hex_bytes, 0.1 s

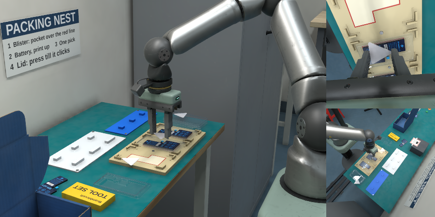R -3 467 1111, 3 100 2, -83 1 56, 39. Camera 527, 0 34 94, 100 -1 0

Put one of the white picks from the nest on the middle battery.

7B87F48548027FB782B0B
